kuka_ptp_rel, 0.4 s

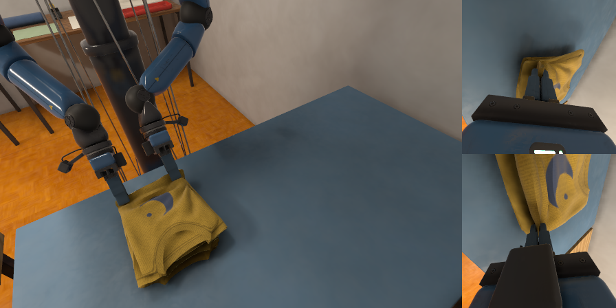R joints -27 -27 96 -28 -35 -46, 356 -142 846, 64 2 -77, 77 2 64, 7. L joints -59 -12 86 -41 -59 -12, 354 2 847, 65 2 -76, 76 2 65, 7. Torso joints 842. Base. Camera 833 -60 1362, -63 32 -70, 50 86 -5

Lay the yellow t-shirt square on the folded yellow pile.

R: PTP_REL {A1 1.45, A2 0.85, A3 0.92, A4 2.51, A5 -1.38, A6 -3.76}
R: GRIP(45.5)
L: PTP_REL {A1 1.92, A2 0.44, A3 0.98, A4 1.68, A5 -0.16, A6 -3.32}
L: GRIP(45.4)
